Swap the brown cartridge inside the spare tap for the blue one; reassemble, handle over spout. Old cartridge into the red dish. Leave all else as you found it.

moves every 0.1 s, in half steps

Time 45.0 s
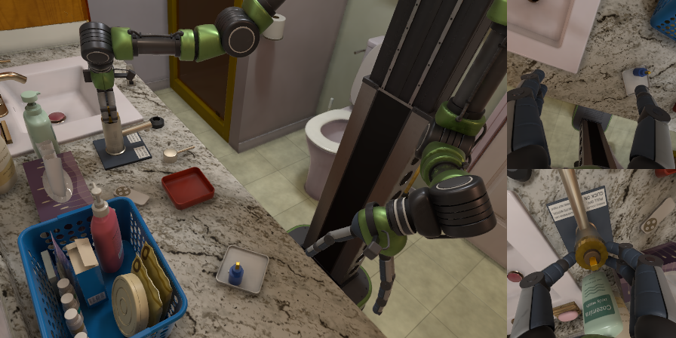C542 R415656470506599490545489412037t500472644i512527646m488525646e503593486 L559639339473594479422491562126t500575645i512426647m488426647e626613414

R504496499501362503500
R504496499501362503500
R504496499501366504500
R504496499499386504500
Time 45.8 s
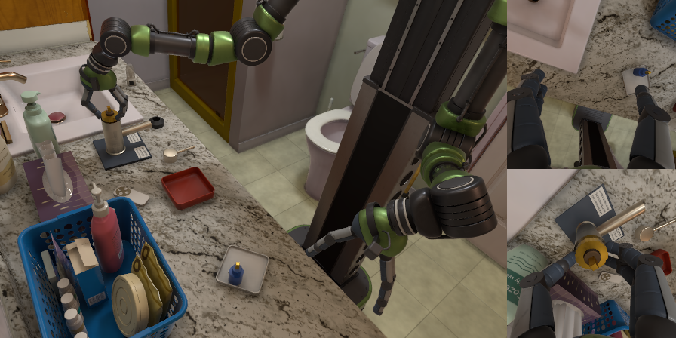C542 R415656469510599501599490510037t500472644i512527646m488525646e511599491 L560639339473594479422491562126t500575645i512426647m488426647e626613414

hold
hold
R503496503499504502500t500525491i500478492m500480493
R503496503499506502500t500509498i500492498m500493498
R503496503499510502500t500499500i500501500m500501500
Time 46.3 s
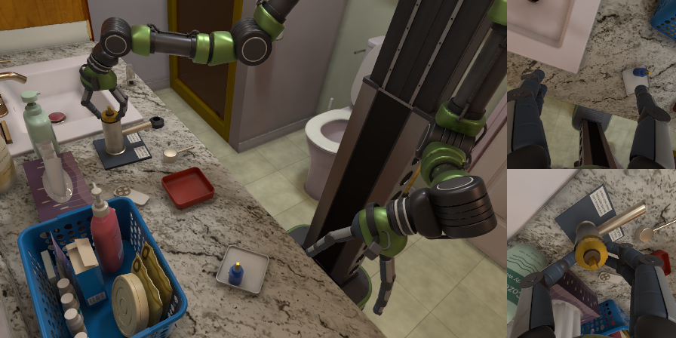C542 R415656469510599501599490510038t500471644i512527646m488525646e512599491 L560639339473594479422491562126t500575645i512426647m488426647e626613414

R503498503502516501500t500498500i500502500m500502500
R503498503502534501500t500498500i500503500m500503500
R503498503500554500500t500497500i500504500m500504500
R503498503500582500500t500495500i500506500m500507500
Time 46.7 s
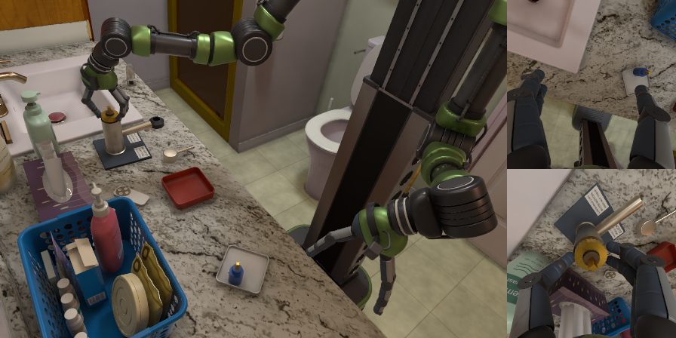C542 R415656470510599499599490493045t500467645i512530647m488528646e511599491 L560639339473594479422491562126t500575645i512426647m488426647e626613414

R503498503500608500500t500495500
R501498503500624500500t500496501i500503500
R502498501502630501500t500500501
R502496501502632501500
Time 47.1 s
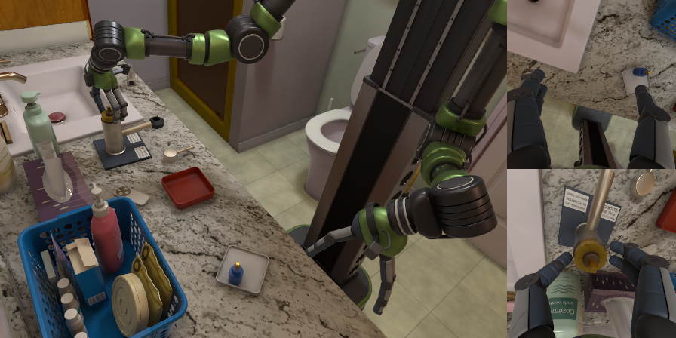C542 R416656470508599492574489433054t500463645i512534646m488534646e507596487 L560639339473594479422491562126t500575645i512426647m488426647e626613414

R501496503502632501500
R503496503502634501500
R504498501500632500500
R504498501500632500500
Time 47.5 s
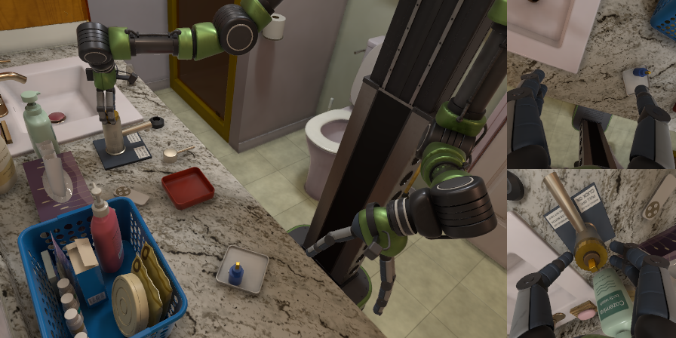C542 R416656470500599489505489401053t500464646i512534646m488534646e499589484 L560639339473594479422491562126t500575645i512426647m488426647e626613414

R504498501500632500500
R504496501501632498500
R504496501501632498500
R504496501501632498500
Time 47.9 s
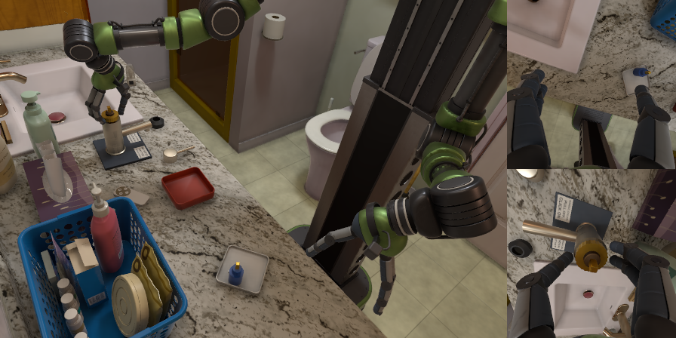C542 R416656470493599492434489425053t500464646i512534646m488534646e490580484 L560639339473594479422491562126t500575645i512426647m488426647e626613414

R506496500501632498500
R506496502500634500500
R506496500500634500500
R504498499498632499500
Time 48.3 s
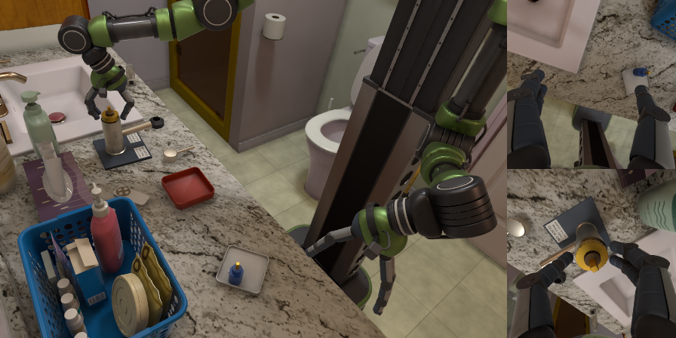C542 R416656470489599500401489493053t500464646i512534646m488534646e486577487 L560639339473594479422491562126t500575645i512426647m488426647e626613414

R504498499498632499500
R503498499498632499500
R503498499498632499500
R503498499498632499500
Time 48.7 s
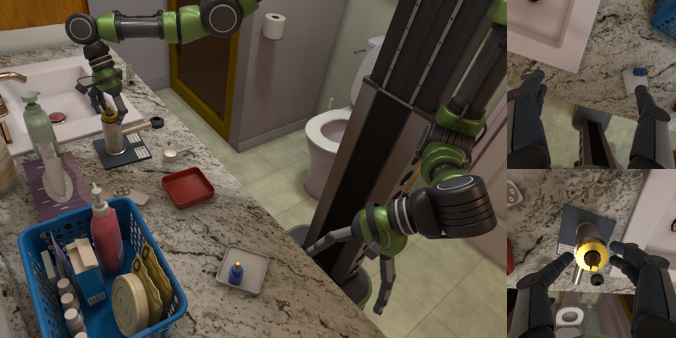C542 R416656470492599507425489565053t500464646i512534646m488534646e491583491 L560639339473594479422491562126t500575645i512426647m488426647e626613414

R502498501498632499500
R502496501498634499500
R503496499498632499500
R503498499500632500500
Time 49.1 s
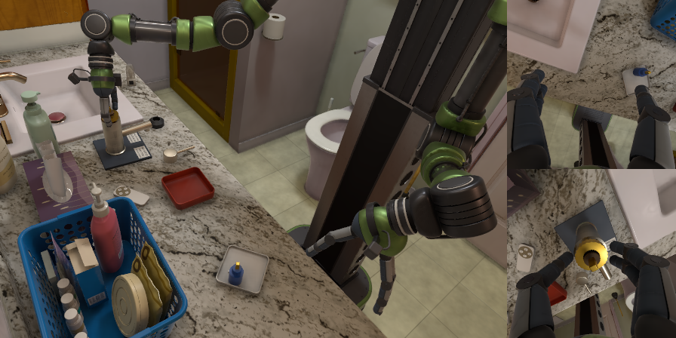C542 R415656470499599510492490599053t500464646i512534646m488534646e500592494 L560639339473594479422491562126t500575645i512426647m488426647e626613414

R503498499500632500500
R502498501499632502500
R502498501499628502500
R502498501499608502500
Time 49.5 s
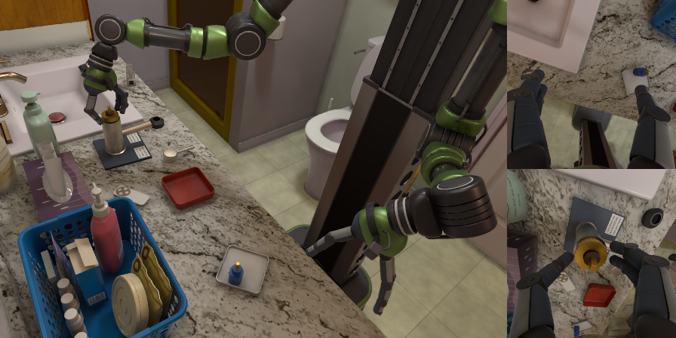C542 R416656470507599508564489576053t500464646i512534646m488534646e508598494 L560639339473594479422491562126t500575645i512426647m488426647e626613414

R500498500499582502500
R501498498499550502500
hold
hold
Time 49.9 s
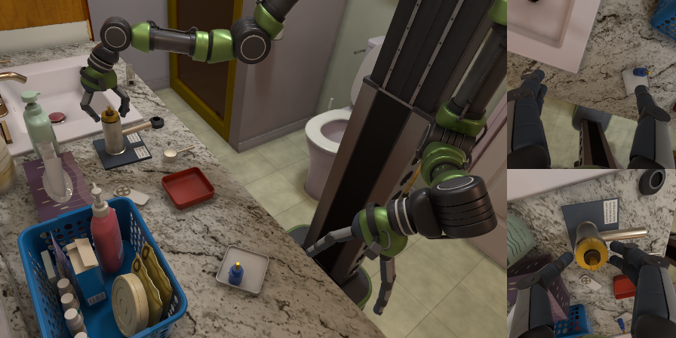C542 R415656470508600504587490548053t500464646i512534646m488534646e511599493 L560639339473594479422491562126t500575645i512426647m488426647e626613414

R504498501
hold
hold
R502498501500502500500t500505500i500495500m500495500
R502498501500504500500
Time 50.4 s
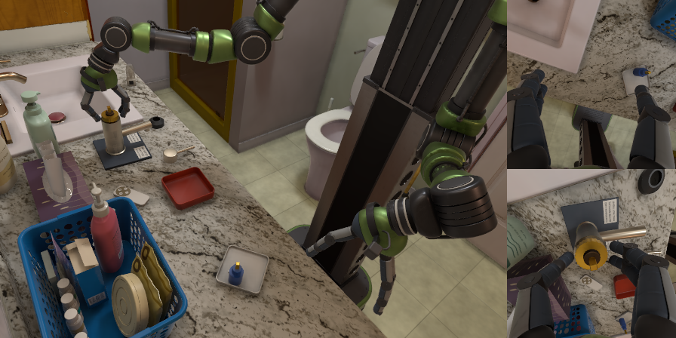C542 R415656470509600504588490547049t500466646i512533647m488532646e511599493 L560639339473594479422491562126t500575645i512426647m488426647e626613414

R502498501500506500500t500505500
R502498501500502500500t500505500i500495500m500496500
R502498501500482500500t500505500i500495500m500496500
R504498499500456500500t500500499i500495500m500496500
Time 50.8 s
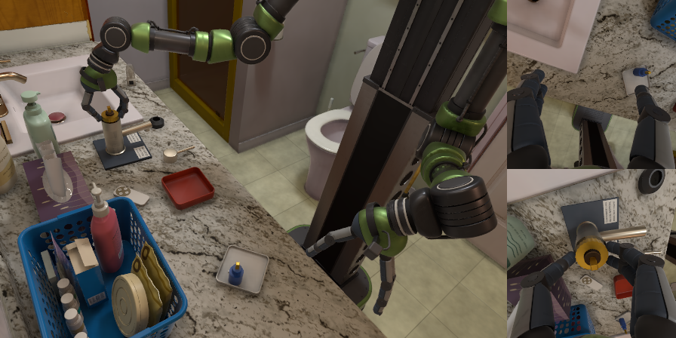C542 R415656470509600505586490550041t500470646i512529647m488528646e511599493 L560639339473594479422491562126t500575645i512426647m488426647e626613414

R504498499500420500500t500501500i500499500m500500501
R504498499500392500500t500514496i500490497m500491498
R503498499500374500500t500528490i500481494m500482495
R504498499500366500500t500537483i500473490m500474490
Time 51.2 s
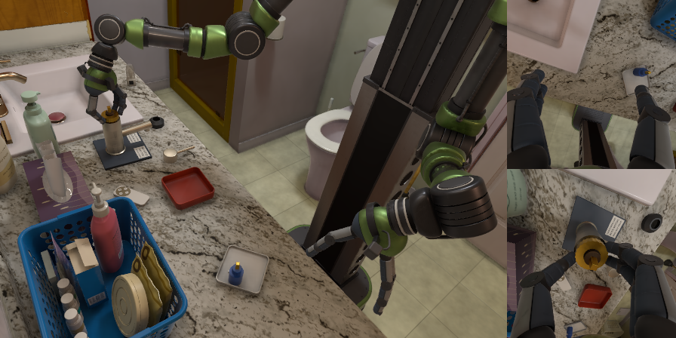C542 R416656469504599510542489590038t500472645i512527646m488526646e507597494 L560639339473594479422491562126t500575645i512426647m488426647e626613414

R504498499500364500500t500535484
R504496501498364499500t500534485i500473490m500474490
R504496501498364499500
R504496501498366499500i500472490
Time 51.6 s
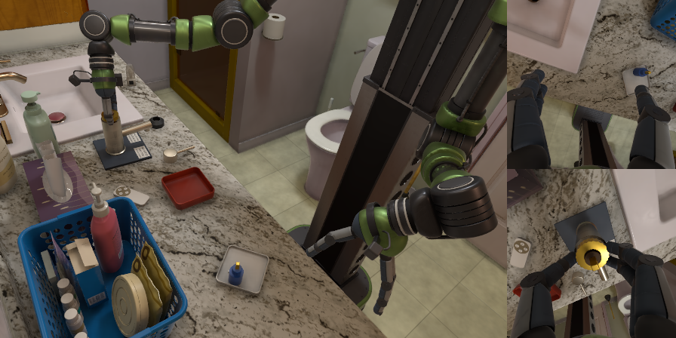C542 R416656470496599510464489593037t500473644i512527646m488526646e498590494 L560639339473594479422491562126t500575645i512426647m488426647e626613414

R504496501498366499500
R504496501500364500500
R504496501500364500500
R502496501501364498500
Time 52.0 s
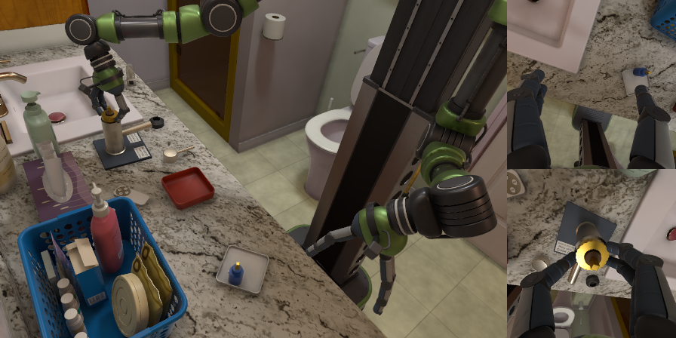C542 R416656470490599504409489540037t500473644i512527646m488526646e490582491 L560639339473594479422491562126t500575645i512426647m488426647e626613414

R502496501501364498500
R502496501503364499500
R502496501502364501500
R502496501502364501500
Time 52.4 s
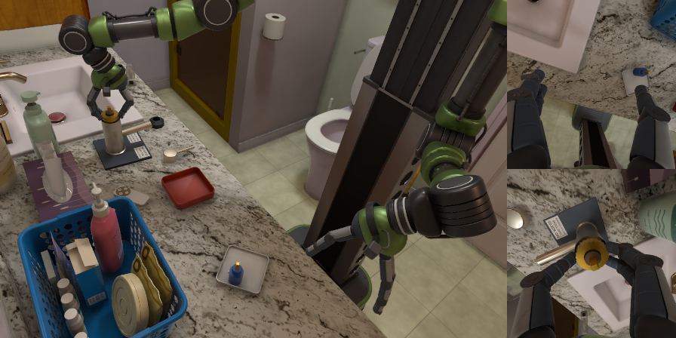C542 R416656470490599495408489463037t500473644i512527646m488526646e486576486 L560639339473594479422491562126t500575645i512426647m488426647e626613414

R502496501502364501500
R502496501502364501500
R503496499504364501500
R503496499504364501500
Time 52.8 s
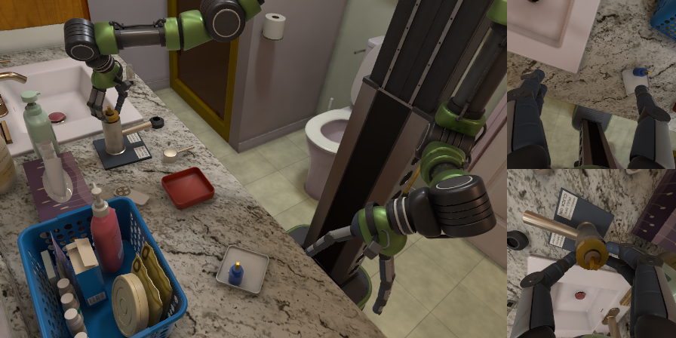C542 R415656470496599489461489409037t500473644i512527646m488526646e492582484 L559639339473594479422491562126t500575645i512426647m488426647e626613414

R503496499503362503500
R503496499501362503500
R503496497501362503500
R503496497503364503500
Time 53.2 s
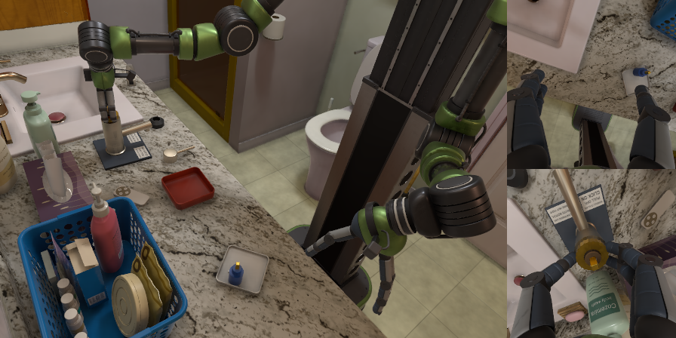C542 R415656470505599489538488408037t500472644i512527646m488526646e501591485 L559639339473594479422491562126t500575645i512426647m488426647e626613414

R503496497502364505500
R505496498501364504500
R505496498501364504500
R505496498501368504500
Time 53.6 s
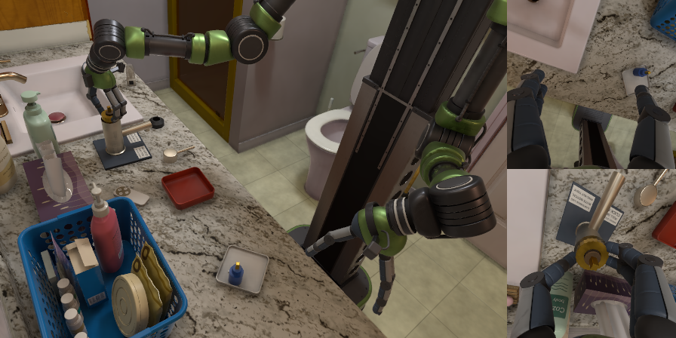C542 R415656470511599496592489463037t500472644i512527646m488526646e509597488 L559639339473594479422491562126t500575645i512426647m488426647e626613414

R505496498501388504500
R504496499499414504500
R504492499499450502500
R504490499499476502500
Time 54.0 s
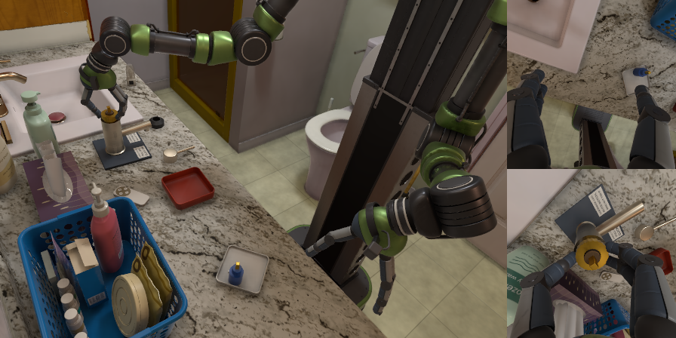C542 R415655470510599501599490509037t500472644i512527646m488526646e511599491 L560639339473594479422491562126t500575645i512426647m488426647e626613414

R504490499
hold
Rt500533486
hold
hold
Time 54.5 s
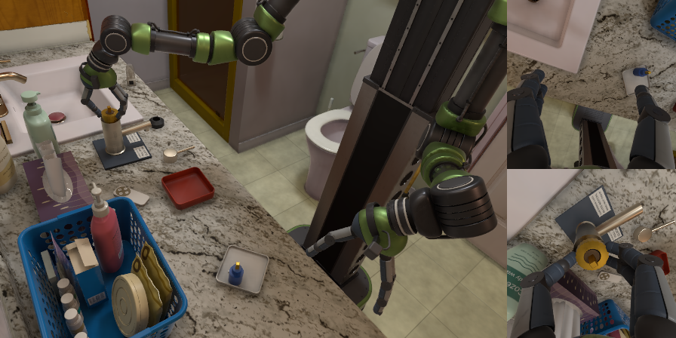C542 R415655470510599501599490511037t500472644i512527646m488526646e512599491 L560639339473594479422491562126t500575645i512426647m488426647e626613414

R502482501500502500500
R504466501500504500500
R502446501500506500500
R504434499499510502500
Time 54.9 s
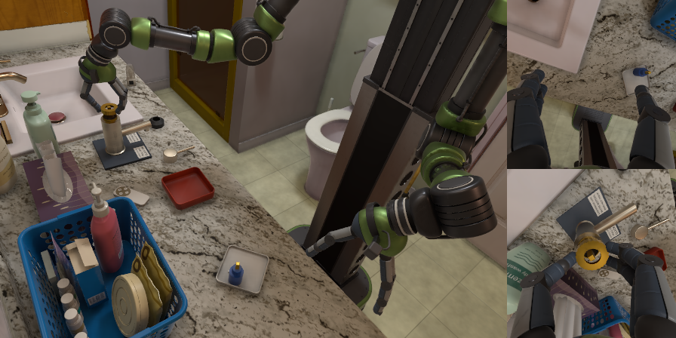C542 R415649470510599501599490508037t500472644i512527646m488526646e511599491 L560639339473594479422491562126t500575645i512426647m488426647e626613414

R510420491500514500500
R522420480500518500500
R543454458500520500500
R561504437500522500500
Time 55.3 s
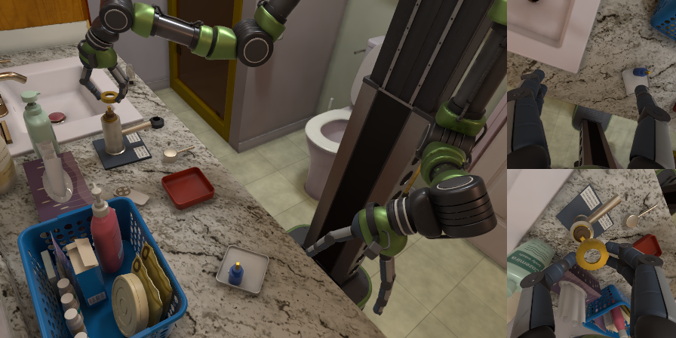C542 R419639465510600500600490498037t500472644i512527646m488526646e512599490 L560639339473594479422491562126t500575645i512426647m488426647e626613414

R568556431500522500500
R564588436500522500500
R557604444500522500500
R553610447500522500500
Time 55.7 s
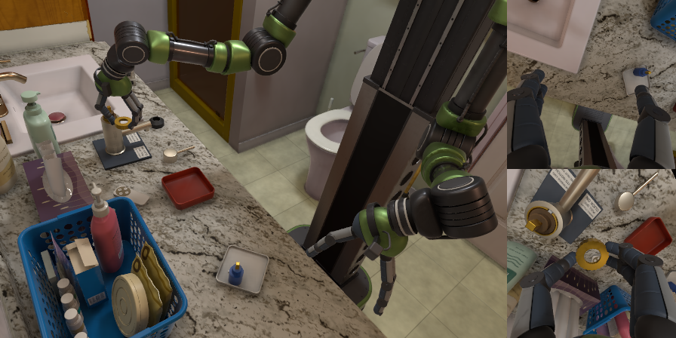C542 R430653454510600499598490485037t500472644i512527646m488526646e520603487 L560639339473594479422491562126t500575645i512426647m488426647e626613414

R550614450500522500500
R546616455500520500500
R536620466500520500500
R526616475500520500500
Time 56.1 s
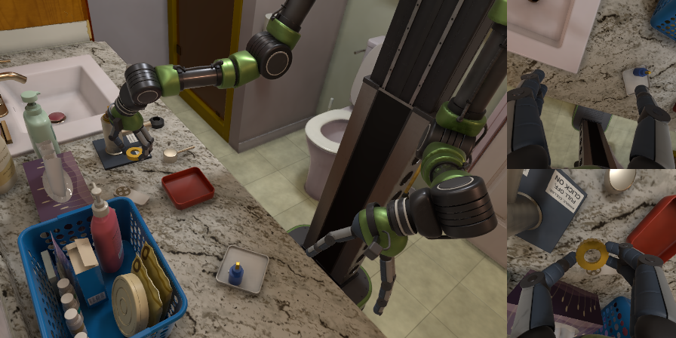C542 R437674447510600498596490473037t500472644i512527646m488526646e524605484 L560639339473594479422491562126t500575645i512426647m488426647e626613414

R515602488500516500500
R508582495498510499500
R504556499497506501500
R502536501
